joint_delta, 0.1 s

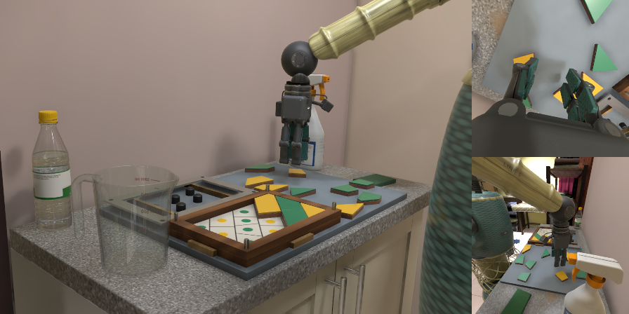R joints 141 24 38 108 -46 -59 15, 686 -99 81, -1 1 -100, -56 83 1, 54. Torso joints 478. Camera -199 655 339, 81 -54 -23, -54 -84 3

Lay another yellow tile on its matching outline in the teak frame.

R474532502466472478373500
